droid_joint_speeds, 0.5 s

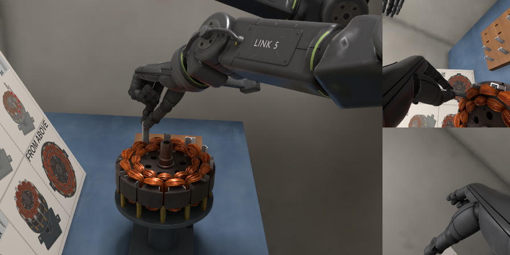R joints 4 0 -7 103 44 -14 50, 587 -84 389, 58 81 12, 81 -59 5, 81, tips 13 -10 103, 18 89 104, 3 90 105, -11 90 102, -24 88 86. L joints 29 57 -66 115 17 -33 13, 459 161 195, 39 8 -92, -53 83 -15, 0, tips 12 -34 104, 14 -45 106, 5 -37 56, -8 -34 50, -18 -34 45. Torso joints 915. Base. Camera 363 899 572, 3 -89 -46, -100 -7 6

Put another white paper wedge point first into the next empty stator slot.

[0.00, 0.00, 0.00, 0.00, 0.00, 0.00, 0.00, 0.00, 0.000, 0.000, 0.000, 0.000, 0.000, 0.000, 0.000, 0.000, 0.000, 0.000, 0.000, 0.000, 0.000, 0.000, 0.000, -0.06, -0.02, 0.02, -0.07, -0.07, 0.10, 0.01, 1.00, 0.000, 0.000, 0.000, 0.000, 0.000, 0.000, 0.000, 0.000, 0.000, 0.000, 0.000, 0.000, 0.000, 0.000, 0.000, 0.000, 0.000, 0.000, 0.000]
